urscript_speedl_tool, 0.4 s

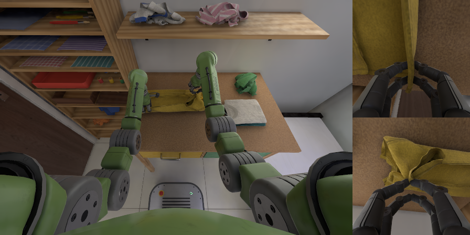R 121 587 582, -6 97 25, -97 0 -23, 0, tips 18 -9 144, 18 5 143, -18 5 142, -18 -5 143. L -185 664 487, 0 100 0, 9 0 -100, 0, tips 18 8 144, 18 -6 144, -18 -8 144, -18 7 144. Base. Head 0 57. Camera 1513, 0 84 54, 100 0 0

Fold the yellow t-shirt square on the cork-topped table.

speedl(in_tool([-0.034, -0.012, 0.055, -0.04, 0.07, -0.21]), a=5) # right
rq_move(255) # right
set_thumb([0.000, 0.000, 0.000]) # right
set_index([0.000, 0.000, 0.000]) # right
set_middle([0.000, 0.000, 0.000]) # right
set_ring([0.000, 0.000, 0.000]) # right
speedl(in_tool([0.001, -0.053, -0.012, 0.00, 0.00, 0.07]), a=5) # left
rq_move(254) # left
set_thumb([0.000, 0.000, 0.000]) # left
set_index([0.000, 0.000, 0.000]) # left
set_middle([0.000, 0.000, 0.000]) # left
set_ring([0.000, 0.000, 0.000]) # left
set_base([0.000, 0.000, 0.000])
set_head([0.00, 0.00])
